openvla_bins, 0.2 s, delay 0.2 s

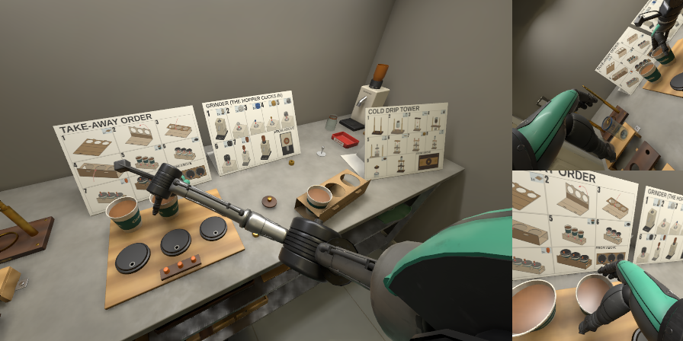R -288 82 638, -44 67 60, 9 -63 77, 96, tips 15 -12 123, 21 104 125, 4 106 125, -12 107 122, -28 103 103. L -545 188 260, -27 41 87, 4 91 -42, 96, tips 15 10 124, 21 -104 125, 4 -104 125, -12 -105 122, -28 -102 104. Base. Head -26 36. Camera 575, 4 -77 -64

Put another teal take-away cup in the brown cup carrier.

128 128 128 128 128 128 246 128 134 129 128 123 129 128 125 128 128 125 128 128 123 131 128 128 128 128 128 128 255 128 128 128 128 128 128 128 128 128 128 128 128 128 128 128 128 128 128 128 128
